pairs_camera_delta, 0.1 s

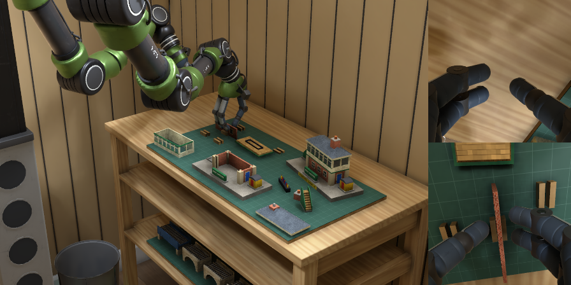R 47 -57 1977, -6 92 39, -81 18 -56, 19, tips 0 -19 145, 12 17 147, -12 18 147. L -120 -158 2095, 2 90 44, 83 23 -51, 18, tips 0 18 145, 12 -17 147, -12 -17 147. Base. Camera 862, -1 -90 -44

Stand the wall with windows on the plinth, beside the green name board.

R: position x=+0 y=+4 z=+2 rotation rx=+0.1 ry=+0.0 rz=+0.0 grip=-1 thumb thumb_x=+0 thumb_y=+0 thumb_z=+0 index index_x=+0 index_y=-1 index_z=+0 middle middle_x=+0 middle_y=+0 middle_z=+0 | L: position x=+0 y=+0 z=+0 grip=-1 thumb thumb_x=+0 thumb_y=-1 thumb_z=+0 index index_x=+0 index_y=+0 index_z=+0 middle middle_x=+0 middle_y=+0 middle_z=+0 | base forward=+0 left=+0 turn_left=+0.0
